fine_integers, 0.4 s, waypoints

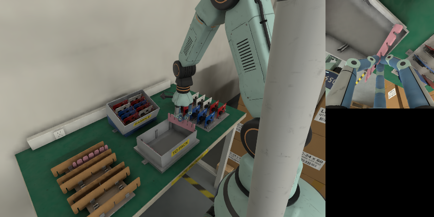R 358 -115 117, -1 1 -100, 9 -100 -1, 0, tips 0 -9 145, 6 4 145, -5 4 145. Base. Camera -73 442 627, 59 -59 -54, -71 -70 -1
35765,-11454,11660,-31320,-1405,83,0,0,-895,14532,557,385,14524,-462,400,14550,0,0,0

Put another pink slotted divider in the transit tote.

35725,-11846,10620,-31343,456,73,2870,0,1384,12982,-2247,-1308,11985,2348,-1307,11926,-13,-5,0
